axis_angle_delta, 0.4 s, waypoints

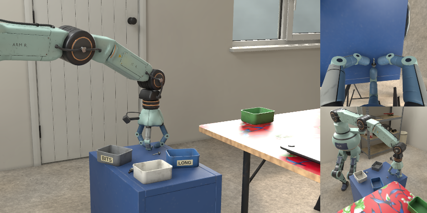R 293 610 -1, 0 -1 -100, -11 99 -1, 22, tips 0 -19 133, 17 9 132, -17 9 132. Camera 774 -868 487, -28 94 -21, 96 29 0

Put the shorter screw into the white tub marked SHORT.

position: 0.0 0.0 -0.1; gripper: 0.8; thumb: 0.0 0.8 0.0; index: -0.7 -0.3 0.0; middle: 0.7 -0.3 0.0
